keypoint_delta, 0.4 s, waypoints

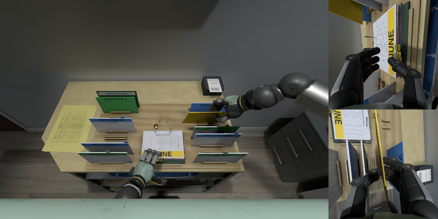R 229 586 390, -42 86 29, 1 -32 95, 0, tips 0 -8 144, 23 6 146, 0 6 146, -23 6 146. L -46 696 225, 32 54 78, -10 84 -54, 19, tips 0 20 145, 23 -16 146, 0 -16 146, -23 -16 146. Base. Head 0 55. Camera 793, 0 82 57, 100 0 0

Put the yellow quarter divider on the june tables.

R438528451459445565461425563t500529480i500484491m500482491r500484492 L400392593545522439537544451t500498500i500500500m500499500r500500500 B500500500
